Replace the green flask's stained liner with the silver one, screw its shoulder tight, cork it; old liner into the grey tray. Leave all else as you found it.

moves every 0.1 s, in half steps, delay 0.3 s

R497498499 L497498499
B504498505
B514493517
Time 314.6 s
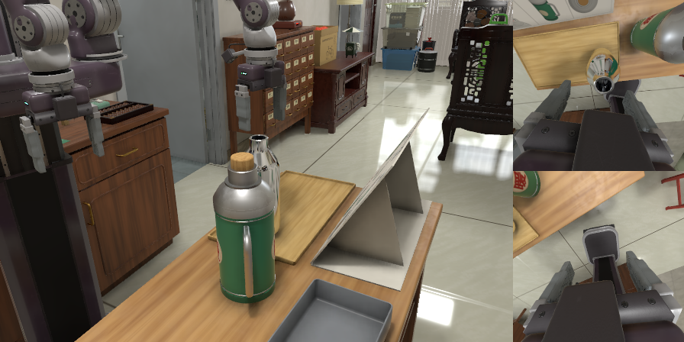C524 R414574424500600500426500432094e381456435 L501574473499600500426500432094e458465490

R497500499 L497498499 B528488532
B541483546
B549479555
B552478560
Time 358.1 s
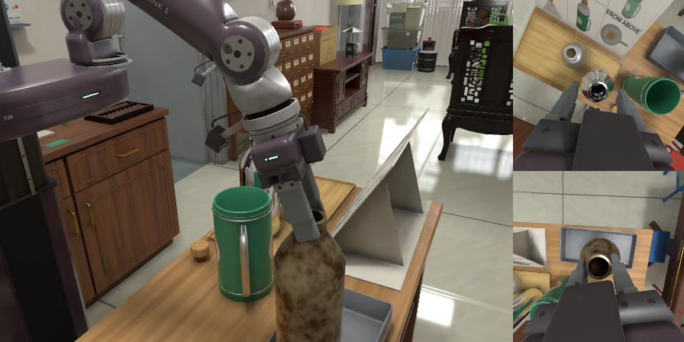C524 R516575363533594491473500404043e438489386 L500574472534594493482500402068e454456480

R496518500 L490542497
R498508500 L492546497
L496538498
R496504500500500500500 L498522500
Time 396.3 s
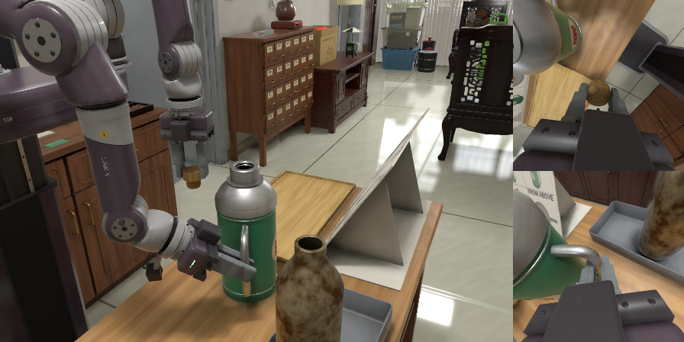C524 R495617398581557515517502402013e436516393 L464590447501600500402501518039e450464458

L562444449500462502500
L571464440500462500500
L575486438500464500500
L571500440500466498500
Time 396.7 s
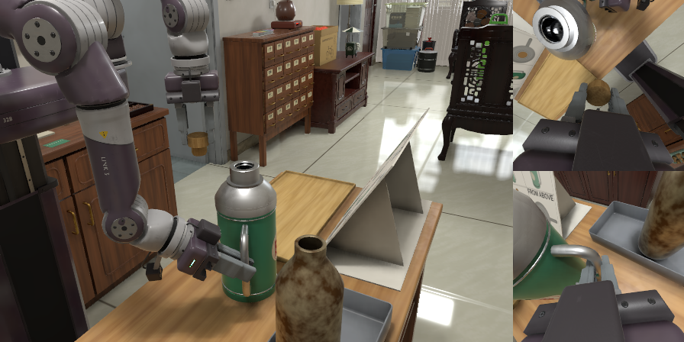C524 R495617398581557515517502401013e436516393 L471571442500600500401500490039e443453464

L556504453498472498500
L536504469498482498500
L517502485500490498500
hold
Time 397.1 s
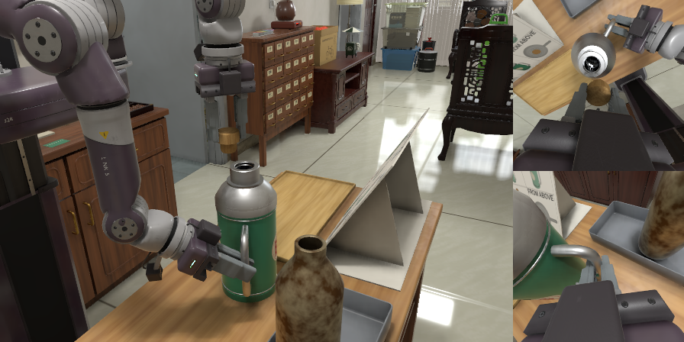C524 R495617398580557515517502402013e436516392 L487567429499600501407500463039e450458457

hold
hold
L500512504
L500526504498498500500
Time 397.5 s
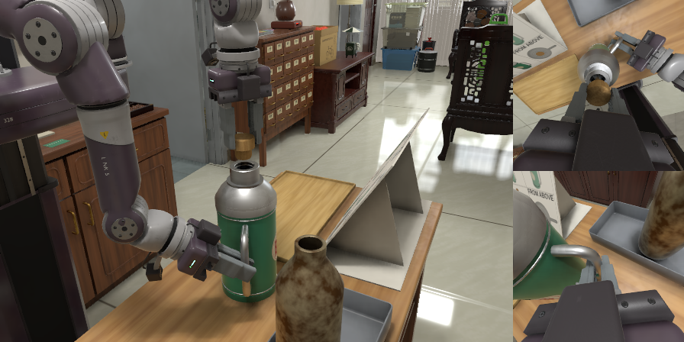C524 R495617398581557515517502402013e436516393 L492568424500600501410500455039e453461455

L500532504
L498530502500500500500
L496528500
L498524500
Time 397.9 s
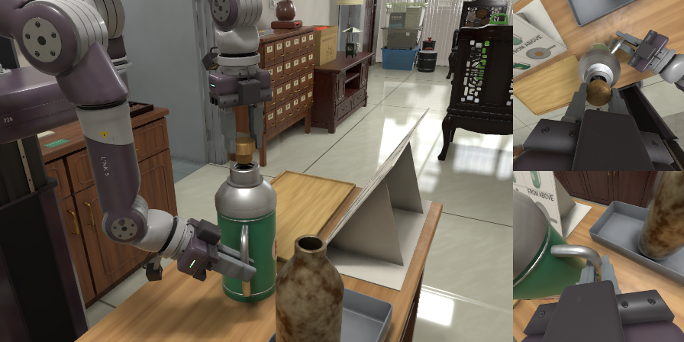C524 R495617398581557515517502402013e436516393 L492571425500600500411500455039e454462454

L498512500
R500500500496500498530 L498504502500500500528
L498504502
hold
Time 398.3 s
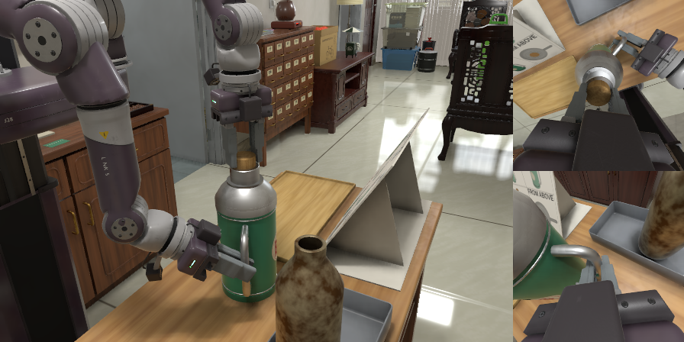C524 R495617398580557515517502402013e436516393 L492577425500600500411500455039e457466452

hold
R494494498 L496494500
R474480496498502500500 L496474500
R451462490 L496452502
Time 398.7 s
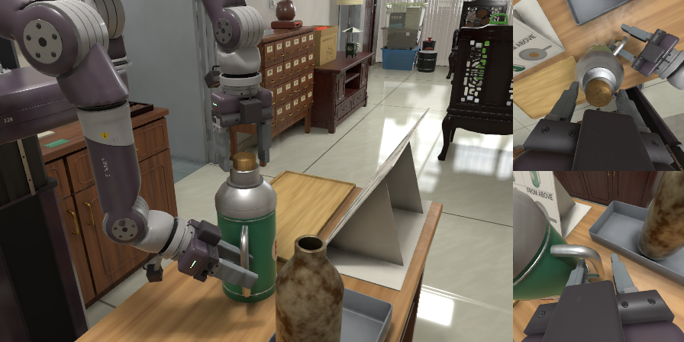C524 R495617398581557515517501402043e436517393 L492578425500600500411500455067e457467452

R437446487500504500500 L489440509
R431432487 L475436516
R439422489500504500500 L460440529500500500500
R453420492500504498500 L447446540
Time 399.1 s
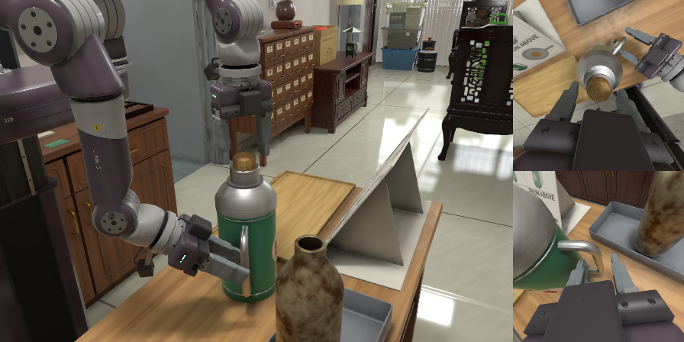C524 R490613397581558513516500401043e435512392 L492573425500600500411500455067e455463454

R467434495 L442452547
R480454496500502500500 L443458545
R490476499 L457470534
L472480522
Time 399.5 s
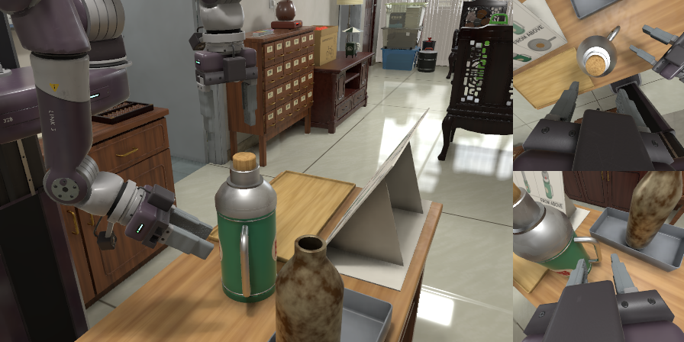C524 R478599395581558511513500401043e429496389 L486561429500600500411500455067e446453461

L485490511
hold
hold
hold
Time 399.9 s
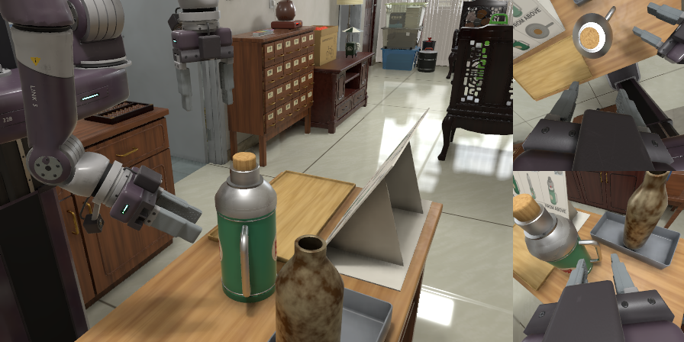C524 R474591394581557510512500401043e427489389 L476553438500600500411500455067e437446468

hold
hold
hold
L496498502
hold
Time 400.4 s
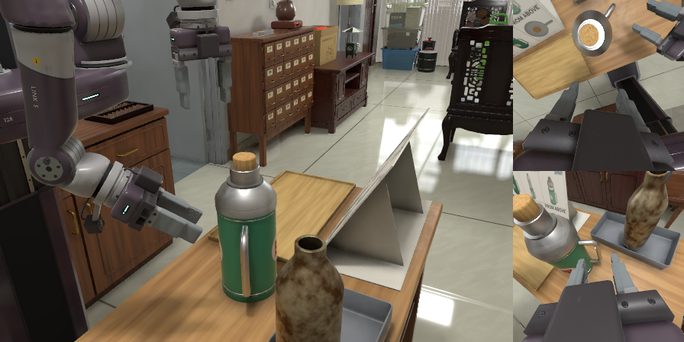C524 R474591394581557510512500401043e427490389 L475553438500600500411500455067e436446469

hold
hold
hold
hold
hold
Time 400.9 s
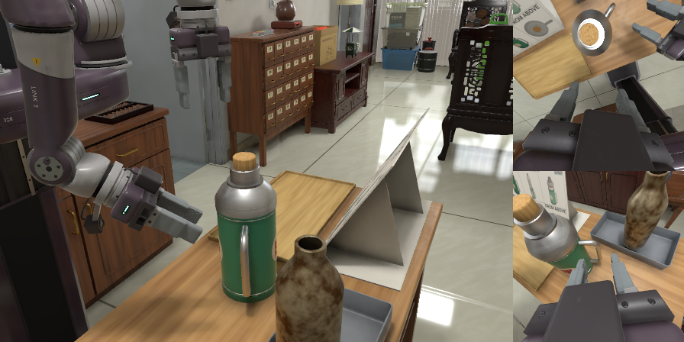C524 R474591394581557510512500401043e427490389 L475553439500600500411500455067e436446469

hold
hold
hold
hold
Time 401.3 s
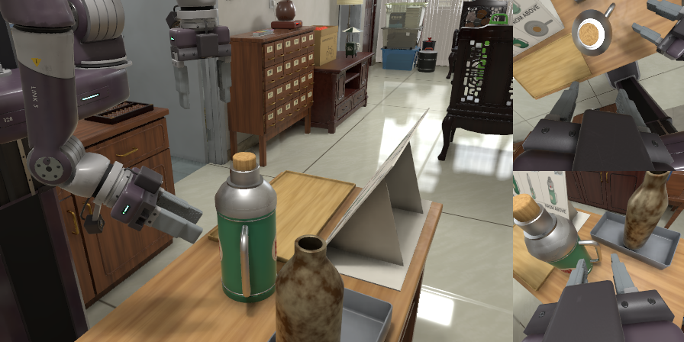C524 R474591394581557510512500401043e427490389 L475553439500600500411500455067e436446469

hold
hold
hold
hold
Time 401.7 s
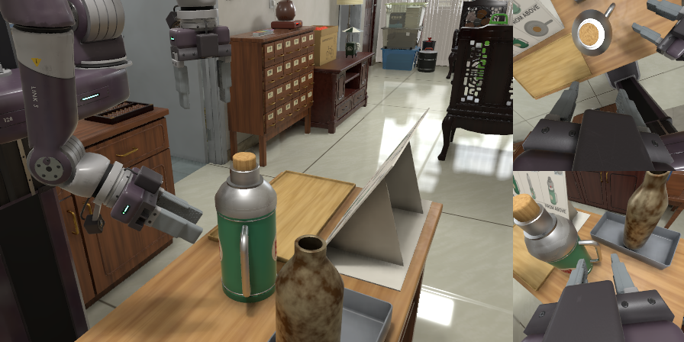C524 R474591394581557510512500401043e427490389 L475553439500600500411500455067e436446469

done
